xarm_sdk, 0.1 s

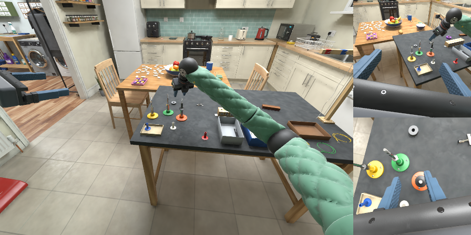R 927 -31 174, 49 16 -86, 31 -95 0, 44. L 573 364 382, 84 -49 -24, -53 -82 -21, 110. Camera 150 2 552, 82 -2 -57, -2 -100 0
right.set_servo_cartesian([927.2, -31.0, 173.8, 179.9, -30.9, 17.9])
right.set_gripper_position(342)
left.set_servo_cartesian([572.6, 364.1, 381.6, -139.0, -71.7, -72.5])
left.set_gripper_position(850)

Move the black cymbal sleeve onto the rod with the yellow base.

right.set_servo_cartesian([924.8, -43.5, 137.7, 180.0, -30.9, 17.9])
left.set_servo_cartesian([572.7, 364.1, 381.6, -139.1, -71.7, -72.5])
